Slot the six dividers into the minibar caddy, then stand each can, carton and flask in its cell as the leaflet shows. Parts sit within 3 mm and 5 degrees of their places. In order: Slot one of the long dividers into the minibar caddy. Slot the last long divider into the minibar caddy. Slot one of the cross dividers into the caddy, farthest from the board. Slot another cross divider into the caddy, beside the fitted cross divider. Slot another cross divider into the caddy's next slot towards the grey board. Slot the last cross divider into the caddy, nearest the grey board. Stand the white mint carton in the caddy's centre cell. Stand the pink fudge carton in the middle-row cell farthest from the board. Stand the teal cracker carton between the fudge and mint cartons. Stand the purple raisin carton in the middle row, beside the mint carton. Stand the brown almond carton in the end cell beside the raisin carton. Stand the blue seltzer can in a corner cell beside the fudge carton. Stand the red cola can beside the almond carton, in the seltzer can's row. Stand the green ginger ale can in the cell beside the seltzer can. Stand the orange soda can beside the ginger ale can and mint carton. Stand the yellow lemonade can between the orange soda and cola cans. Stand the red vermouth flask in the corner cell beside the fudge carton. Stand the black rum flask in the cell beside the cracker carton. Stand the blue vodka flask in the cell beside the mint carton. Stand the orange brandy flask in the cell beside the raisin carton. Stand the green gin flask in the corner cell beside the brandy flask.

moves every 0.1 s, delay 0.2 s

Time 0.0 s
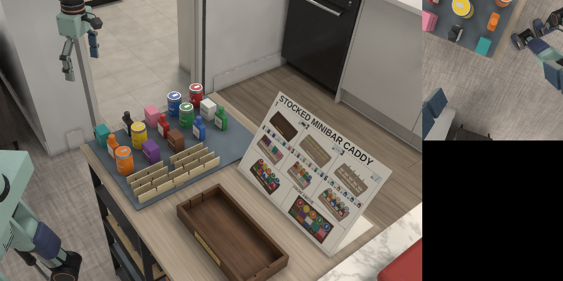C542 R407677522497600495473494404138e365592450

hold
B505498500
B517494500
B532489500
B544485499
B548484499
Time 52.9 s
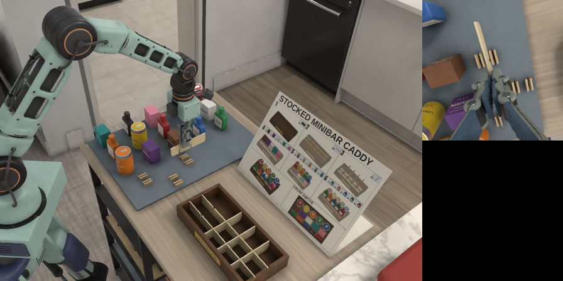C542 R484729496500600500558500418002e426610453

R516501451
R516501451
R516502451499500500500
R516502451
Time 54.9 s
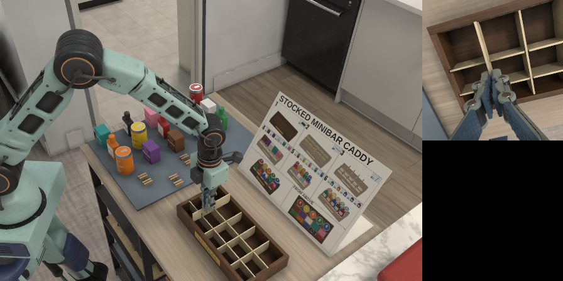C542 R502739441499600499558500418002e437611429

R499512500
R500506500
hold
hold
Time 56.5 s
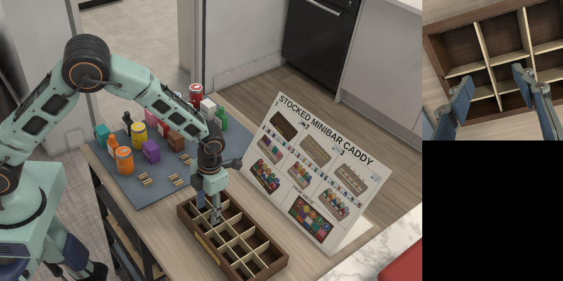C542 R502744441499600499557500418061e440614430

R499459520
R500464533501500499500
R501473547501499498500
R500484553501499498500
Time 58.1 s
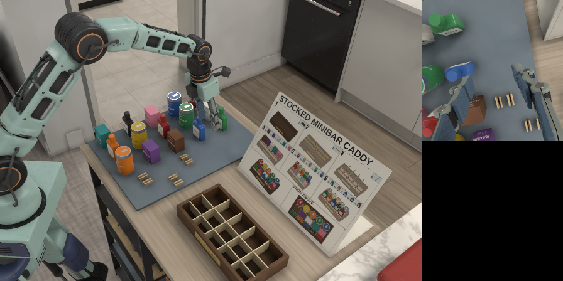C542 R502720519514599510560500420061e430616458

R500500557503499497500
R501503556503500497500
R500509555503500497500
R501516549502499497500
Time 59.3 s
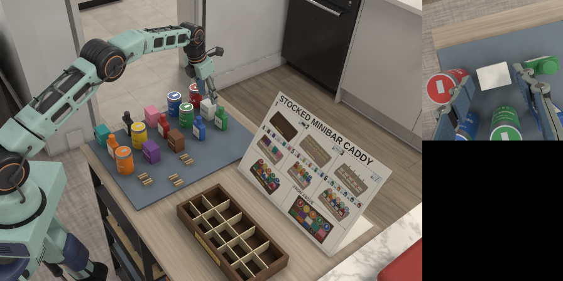C542 R502730563521596516561500421061e433646485

R500505499
R499510500
R499517500
R500521500
R500519500
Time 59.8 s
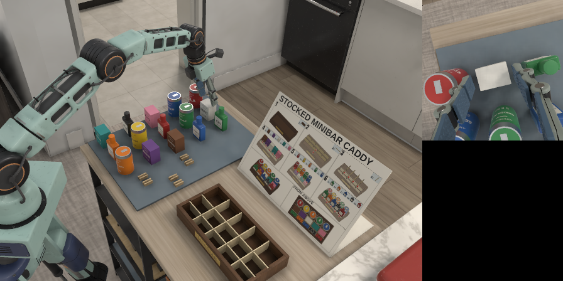C542 R502732563521596517561500421061e433646485

R500513500
R500506500
hold
hold
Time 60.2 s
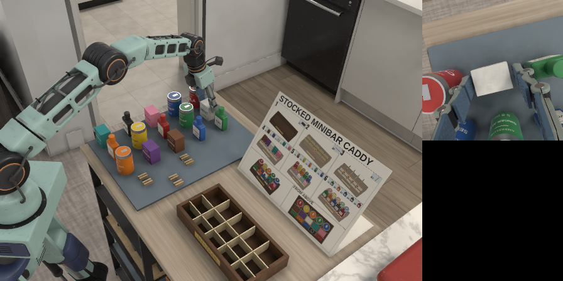C542 R502740563521596516561500421061e433649486

hold
R500499500500500499481
hold
R500500500500500500500
hold
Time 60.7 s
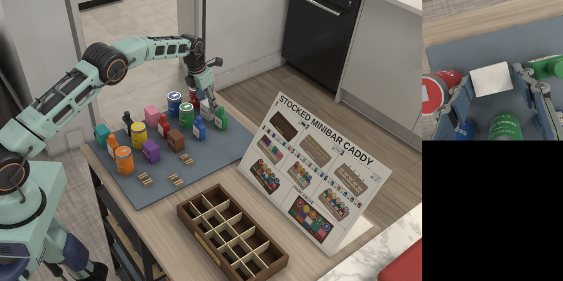C542 R502740563521596516561500421061e433649486

hold
hold
R500496500
R500488500
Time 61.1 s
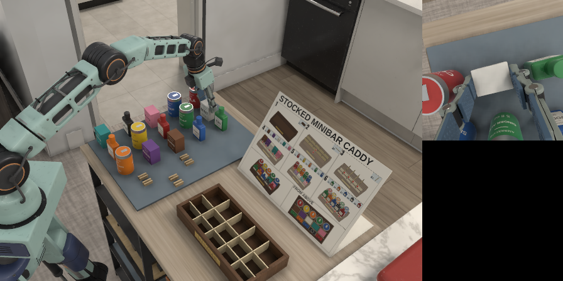C542 R502740563521596516561500421051e433649486

R500475500
R500462500
R500454497
R501450491
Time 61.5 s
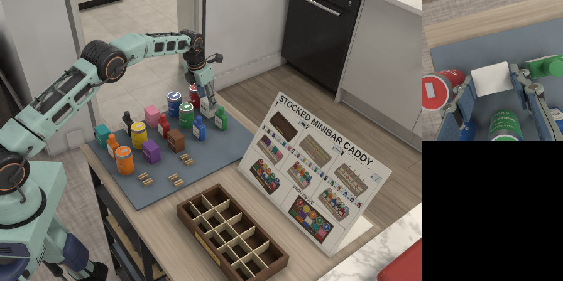C542 R502735563521596517561500421050e433647485

R502455479
R503467464
R504481453
R504492448
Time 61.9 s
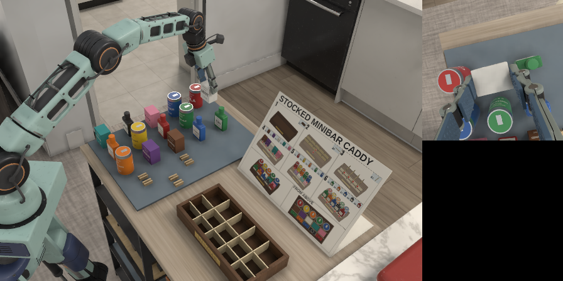C542 R503715559522596517561500421050e431636481

R504501447499501501500
R504505448
R505507447
R504507448
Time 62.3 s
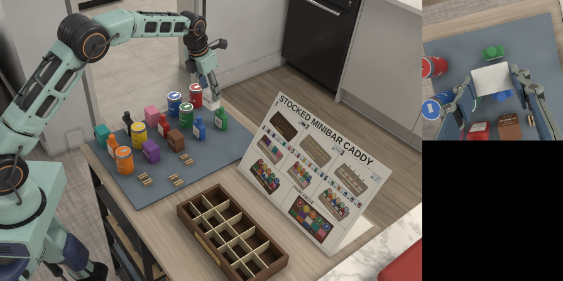C542 R504710538522596517561500421050e429620466

R505508448500501500500
R505508447
R505507446
R504507447
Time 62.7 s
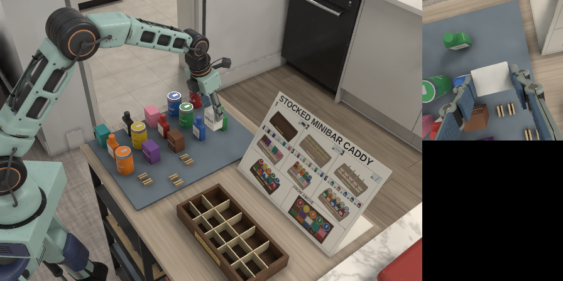C542 R506713515522596517560500420050e427611454

R504508447499501501500
R504508447
R505507447499501500500
R505508447
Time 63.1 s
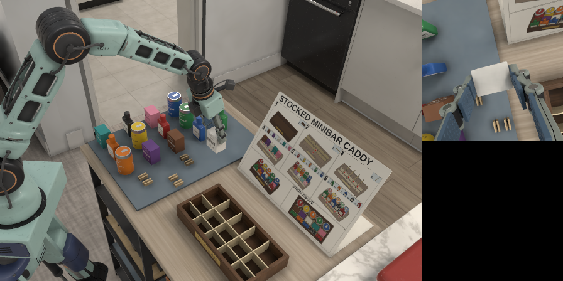C542 R508717492521596517559501420050e426606442

R505507448
R505508447
R504508447499501501500
R504508447
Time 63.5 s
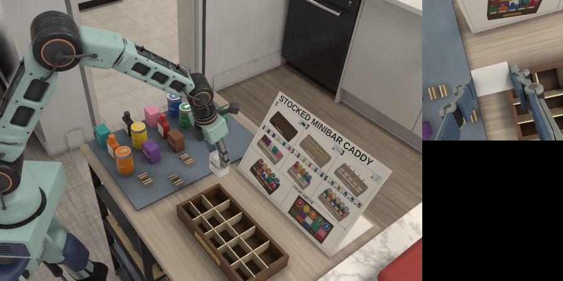C542 R510720469522596516559500419050e426604432

R505508448
R505508447
R504507450
R504507453500501500500
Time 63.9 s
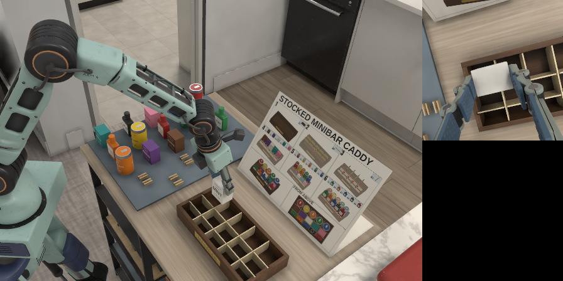C542 R512723446521597516558501419050e427604422

R504506461
R503504473
R501501485
hold
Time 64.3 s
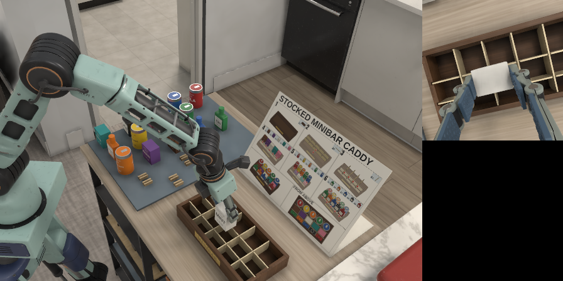C542 R514726426521596516558501418050e429605412

R500500499
hold
hold
R500503501500501499500
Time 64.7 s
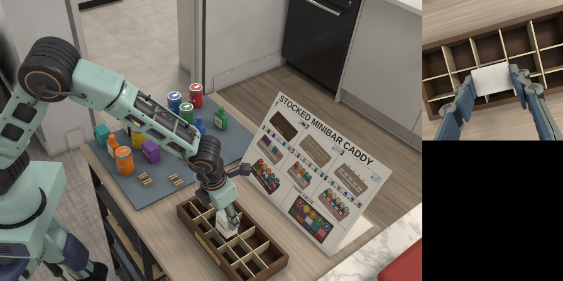C542 R514727422521596516558501418050e429606411

R499507501
R499513500501501499500
R500518500
R500520500
